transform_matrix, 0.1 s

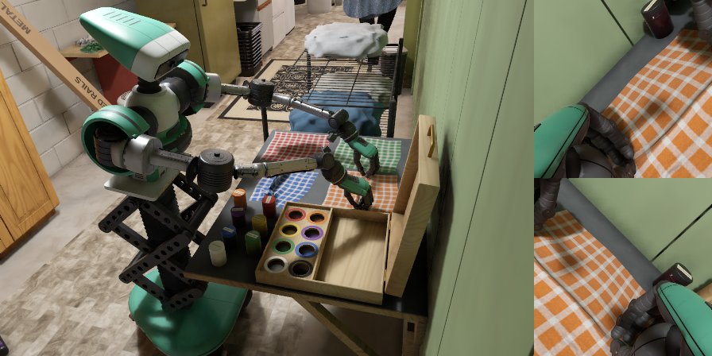R 696 49 14, 5 5 -100, 97 25 6, 1, tips 16 41 122, 21 54 124, 4 59 125, -13 55 122, -28 57 109. L 702 240 14, 5 -4 -100, -96 27 -6, 2, tips 16 -41 122, 21 -58 124, 4 -59 125, -12 -56 122, -28 -58 109. Base. Camera 777 -1036 837, -28 79 -55, 96 28 -8
right matrix: -0.252 0.966 0.051 0.696 0.967 0.250 0.051 0.049 0.037 0.062 -0.997 0.014; gripper: 0.001; thumb: 0.016 0.041 0.122; index: 0.021 0.054 0.124; middle: 0.004 0.059 0.125; ring: -0.013 0.055 0.122; little: -0.028 0.057 0.109
left matrix: -0.275 -0.960 0.051 0.702 -0.961 0.273 -0.038 0.240 0.023 -0.059 -0.998 0.014; gripper: 0.002; thumb: 0.016 -0.041 0.122; index: 0.021 -0.058 0.124; middle: 0.004 -0.059 0.125; ring: -0.012 -0.056 0.122; little: -0.028 -0.058 0.109
base: 0.000 0.000 0.000

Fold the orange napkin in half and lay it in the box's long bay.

right matrix: -0.252 0.967 0.041 0.697 0.967 0.250 0.051 0.048 0.039 0.052 -0.998 0.020; gripper: 0.000; thumb: 0.015 0.040 0.122; index: 0.021 0.055 0.124; middle: 0.004 0.059 0.124; ring: -0.013 0.056 0.122; little: -0.028 0.058 0.109
left matrix: -0.275 -0.961 0.042 0.703 -0.961 0.273 -0.038 0.240 0.025 -0.051 -0.998 0.020; gripper: 0.006; thumb: 0.015 -0.037 0.124; index: 0.021 -0.059 0.125; ring: -0.012 -0.057 0.122; little: -0.028 -0.059 0.109
